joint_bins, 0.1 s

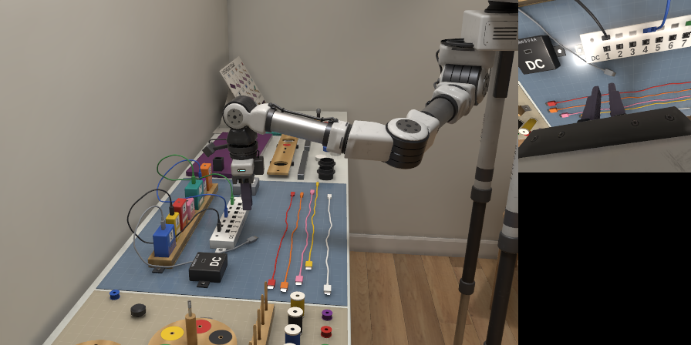R joints -66 77 76 77 -77 -103 -13, 763 280 873, -4 -4 -100, 8 -100 3, 15. Torso joints 632. Base. Camera 552 1435 1381, 15 -93 -34, -99 -15 -2

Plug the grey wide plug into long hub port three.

131 131 132 117 118 127 117 47 128 128 128 128
